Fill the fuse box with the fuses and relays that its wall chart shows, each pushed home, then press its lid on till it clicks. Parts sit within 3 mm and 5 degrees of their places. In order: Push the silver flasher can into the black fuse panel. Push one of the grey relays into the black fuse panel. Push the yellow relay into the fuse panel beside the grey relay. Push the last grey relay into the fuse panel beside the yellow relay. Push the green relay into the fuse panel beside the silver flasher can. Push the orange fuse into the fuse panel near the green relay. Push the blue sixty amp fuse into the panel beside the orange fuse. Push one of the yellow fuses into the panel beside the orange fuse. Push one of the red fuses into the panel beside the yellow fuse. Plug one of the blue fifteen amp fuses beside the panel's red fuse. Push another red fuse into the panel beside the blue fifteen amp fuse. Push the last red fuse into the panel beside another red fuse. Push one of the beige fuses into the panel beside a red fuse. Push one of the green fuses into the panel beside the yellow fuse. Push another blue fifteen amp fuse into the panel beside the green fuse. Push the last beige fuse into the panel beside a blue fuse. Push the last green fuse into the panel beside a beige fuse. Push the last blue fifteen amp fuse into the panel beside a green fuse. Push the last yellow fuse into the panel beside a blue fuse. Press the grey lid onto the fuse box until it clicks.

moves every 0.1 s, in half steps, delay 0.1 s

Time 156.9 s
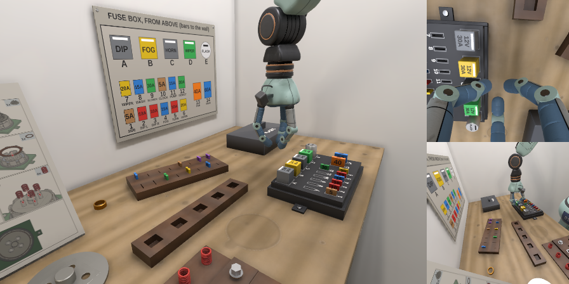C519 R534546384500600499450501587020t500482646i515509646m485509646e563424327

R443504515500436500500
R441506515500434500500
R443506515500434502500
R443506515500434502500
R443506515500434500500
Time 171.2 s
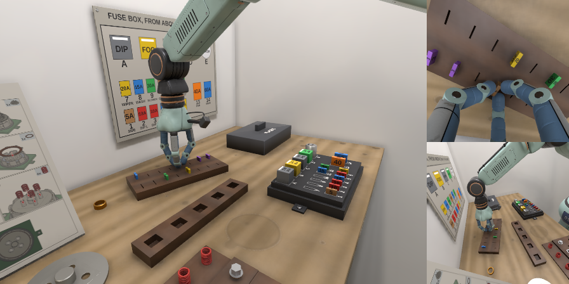C519 R475562397500600499415500448009t500488647i511507647m490507647e531461343

Rt500509494i490493493m510493493
Rt500509495i494494496m507493495
Rm505494496
Rt500509496i496494497
Rm504493497
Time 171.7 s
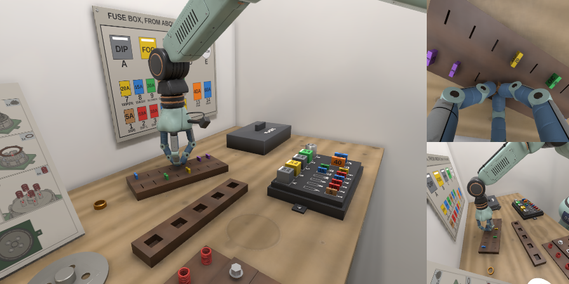C519 R475562397500600499415500448002t500489646i507505644m494505645e531461343

hold
hold
R500486500
R506472498500504500500i497494498m504493497
R523464491500520500500
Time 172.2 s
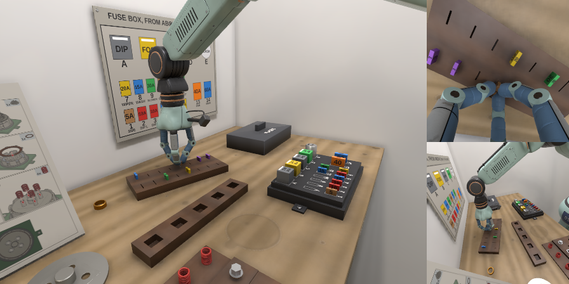C519 R475560397500600500414500448003t500488646i507505644m493505645e531461342

R539462486500538500500
R553464481500552500500
R563470478500562500500t500510495i498494497m503492496
R568474476498566500500
R568478476498566500500
